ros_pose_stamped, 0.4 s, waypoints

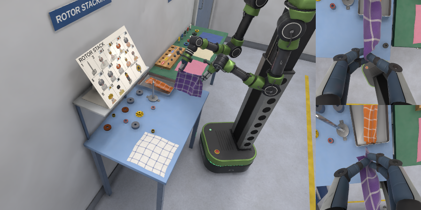R 547 -97 241, 25 -12 -96, -52 -85 -3, 0, tips 0 -5 142, 12 6 144, -12 6 144. L 389 1 241, 38 -21 -90, -52 -86 -2, 0, tips 0 4 141, 12 -9 145, -12 -4 143. Base. Camera 815 1207 1153, -6 -71 -70, -100 6 2
right_pose: {position: {x: 0.5466, y: -0.0974, z: 0.2409}, orientation: {x: 0.953, y: -0.271, z: 0.136, w: 0.025}}
right_gripper: {position: 0.0000}
right_thumb: {thumb_x: 0.0000, thumb_y: -0.0052, thumb_z: 0.1419}
right_index: {index_x: 0.0115, index_y: 0.0061, index_z: 0.1440}
right_middle: {middle_x: -0.0115, middle_y: 0.0064, middle_z: 0.1444}
left_pose: {position: {x: 0.3889, y: 0.0008, z: 0.2406}, orientation: {x: 0.938, y: -0.265, z: 0.217, w: 0.049}}
left_gripper: {position: 0.0000}
left_thumb: {thumb_x: 0.0000, thumb_y: 0.0037, thumb_z: 0.1411}
left_index: {index_x: 0.0115, index_y: -0.0089, index_z: 0.1449}
left_middle: {middle_x: -0.0115, middle_y: -0.0042, middle_z: 0.1434}
base: {forward: 0.0000, left: 0.0000, turn_left: 0.000}

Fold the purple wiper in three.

right_pose: {position: {x: 0.5419, y: -0.1073, z: 0.2532}, orientation: {x: 0.958, y: -0.253, z: 0.132, w: 0.035}}
right_thumb: {thumb_x: 0.0000, thumb_y: 0.0110, thumb_z: 0.1327}
right_index: {index_x: 0.0115, index_y: -0.0078, index_z: 0.1370}
right_middle: {middle_x: -0.0115, middle_y: -0.0081, middle_z: 0.1374}
left_pose: {position: {x: 0.3788, y: -0.0154, z: 0.2529}, orientation: {x: 0.943, y: -0.246, z: 0.216, w: 0.060}}
left_thumb: {thumb_x: 0.0000, thumb_y: -0.0114, thumb_z: 0.1324}
left_index: {index_x: 0.0115, index_y: 0.0081, index_z: 0.1368}
left_middle: {middle_x: -0.0115, middle_y: 0.0073, middle_z: 0.1372}
base: {forward: 0.0000, left: -0.0001, turn_left: 0.000}
